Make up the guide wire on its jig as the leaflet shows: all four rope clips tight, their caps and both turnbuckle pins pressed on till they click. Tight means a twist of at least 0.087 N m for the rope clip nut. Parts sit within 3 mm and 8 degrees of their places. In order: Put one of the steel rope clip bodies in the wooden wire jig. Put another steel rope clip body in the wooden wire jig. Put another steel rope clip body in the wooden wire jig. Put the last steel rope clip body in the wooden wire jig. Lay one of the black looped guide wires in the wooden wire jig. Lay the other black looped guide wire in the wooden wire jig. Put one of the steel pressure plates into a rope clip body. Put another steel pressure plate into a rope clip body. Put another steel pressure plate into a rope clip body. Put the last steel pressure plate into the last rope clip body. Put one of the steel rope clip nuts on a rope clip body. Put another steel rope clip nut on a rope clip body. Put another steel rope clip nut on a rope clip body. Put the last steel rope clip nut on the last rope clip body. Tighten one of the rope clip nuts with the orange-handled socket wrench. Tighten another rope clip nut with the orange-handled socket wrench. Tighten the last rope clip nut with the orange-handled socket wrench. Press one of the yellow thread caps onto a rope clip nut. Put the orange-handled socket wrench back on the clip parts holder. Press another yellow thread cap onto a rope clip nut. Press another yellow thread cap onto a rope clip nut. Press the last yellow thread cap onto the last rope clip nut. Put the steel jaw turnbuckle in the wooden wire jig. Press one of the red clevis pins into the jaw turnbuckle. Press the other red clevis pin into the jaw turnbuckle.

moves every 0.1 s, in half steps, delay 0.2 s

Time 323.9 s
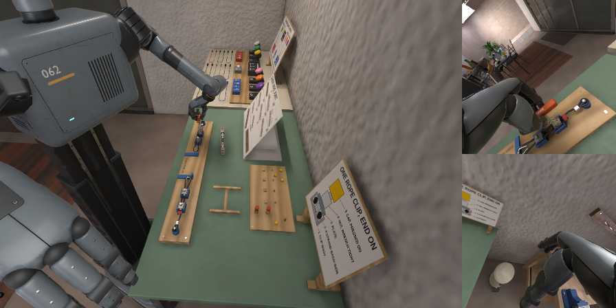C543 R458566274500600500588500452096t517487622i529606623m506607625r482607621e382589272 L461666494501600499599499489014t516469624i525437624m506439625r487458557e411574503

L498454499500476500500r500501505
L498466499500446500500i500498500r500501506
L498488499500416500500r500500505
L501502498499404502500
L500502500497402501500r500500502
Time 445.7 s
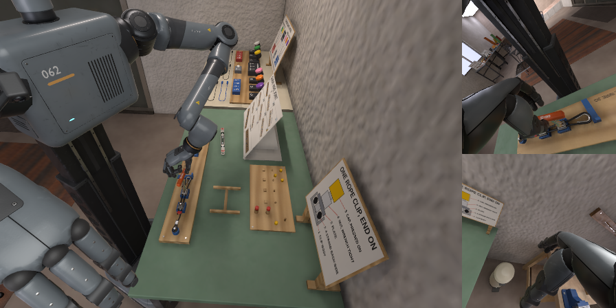C543 R458567274500600500588500452096t517487622i529606623m506607625r482607621e382589272 L453659393501600500595499532029t517476624i526430625m506430624r487459565e490565473

L499500497500480500500
L499500497498482499500
L500502500498484499500e492494512
L501502503500482500500
L499500502500482500500
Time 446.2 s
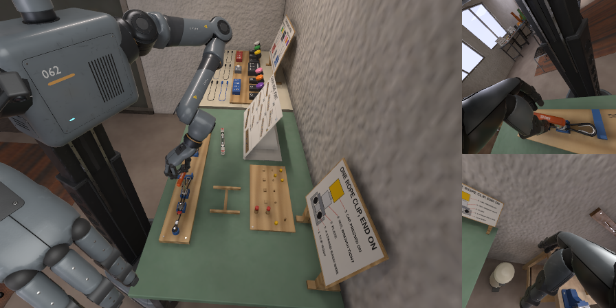C543 R459567273500600500588500452096t517487622i529606623m506607625r482607621e382589272 L453659393501600500586500552030t517476624i526430625m506430624r487460567e487564477

L498500499500482500500
L501500498500482500500
L501502496498482499500e513474492
L499500497498482499500e536448464
L502498501500470500500e525450478
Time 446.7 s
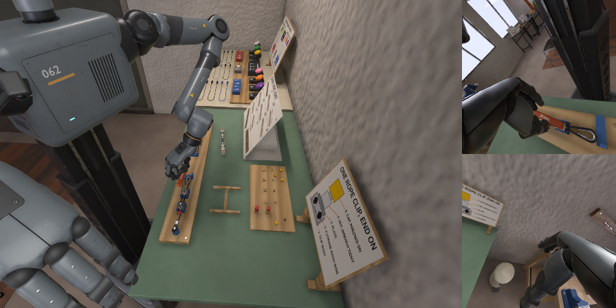C543 R458566274500600500588500452096t517487622i529606623m506607625r482607621e382589272 L453659393501600500576500565030t517476624i526430625m506430624r487460567e485563480

L502500501499456502500e483492522
L498502503499448502500e455524549
L497500505500444500500e444534554
L498500503498440499500e439538551
L500502500498434499500
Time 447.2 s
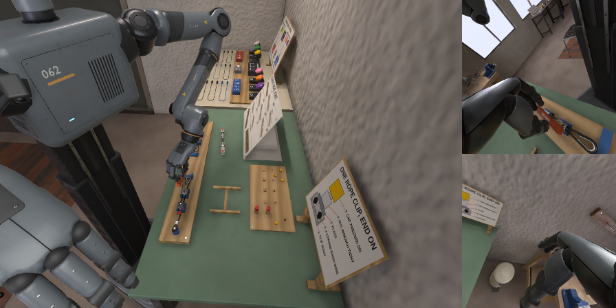C543 R459567273500600500588500452096t517487622i529606623m506607625r482607621e382589272 L454659392500600500546500589030t517476624i526430625m506430624r487460567e482559483

L503502499498432499500
L503502499498418499500e424552541
L503502499498402499500
L504500501498392499500
L504500501499390497500
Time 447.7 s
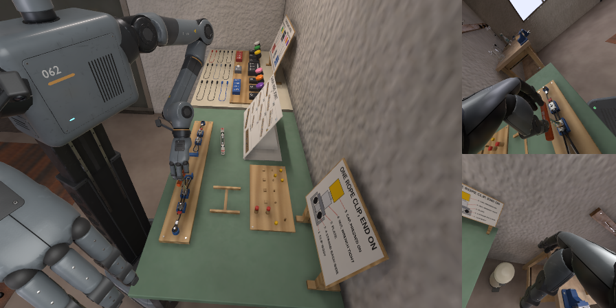C543 R459567273500600500588500452096t517487622i529606623m506607625r482607621e382589272 L453659392500600500481500598030t517476624i526430625m506430624r487460567e463573495

L504500501499390497500e402610484
L505500503501390498500
L505518503503416499500
L502542504503456499500
L502540504503482499500
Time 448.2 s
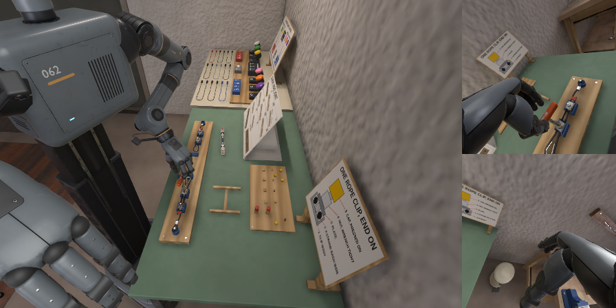C543 R458566274500600500588500452096t517487622i529606623m506607625r482607621e382589272 L454659392500600498408501539030t517476624i526430625m506430624r487460567e439599490

hold
L502504504
hold
Lt500499500i500501500
Lt500495500i500505500m500504500
